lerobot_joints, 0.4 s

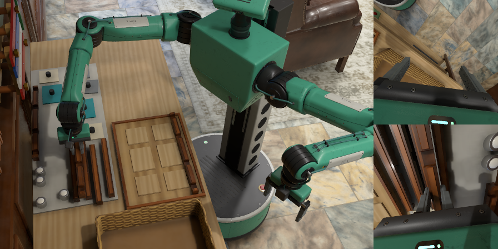R joints 98 30 -107 77 -81 79 -13, 697 -185 863, 0 -1 -100, 86 -51 1, 21. L joints 4 104 11 107 108 -99 19, 438 538 1059, 0 0 -100, 0 100 0, 110. Torso joints 540. Base. Camera 1190 824 2195, -49 -46 -74, -72 70 5
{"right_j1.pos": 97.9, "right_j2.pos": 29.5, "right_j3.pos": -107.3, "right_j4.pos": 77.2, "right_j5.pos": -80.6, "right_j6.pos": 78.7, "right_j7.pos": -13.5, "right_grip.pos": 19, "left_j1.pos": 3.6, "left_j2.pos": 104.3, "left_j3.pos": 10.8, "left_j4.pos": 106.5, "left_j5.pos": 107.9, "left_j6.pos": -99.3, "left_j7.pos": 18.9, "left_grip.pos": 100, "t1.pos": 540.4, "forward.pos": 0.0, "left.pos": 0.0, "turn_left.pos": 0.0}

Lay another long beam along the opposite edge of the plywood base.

{"right_j1.pos": 99.5, "right_j2.pos": 28.9, "right_j3.pos": -106.7, "right_j4.pos": 91.5, "right_j5.pos": -81.9, "right_j6.pos": 78.1, "right_j7.pos": 1.3, "right_grip.pos": 0, "left_j1.pos": 3.5, "left_j2.pos": 104.3, "left_j3.pos": 10.8, "left_j4.pos": 106.5, "left_j5.pos": 107.9, "left_j6.pos": -99.2, "left_j7.pos": 18.9, "left_grip.pos": 100, "t1.pos": 540.4, "forward.pos": 0.0, "left.pos": 0.1, "turn_left.pos": 0.0}
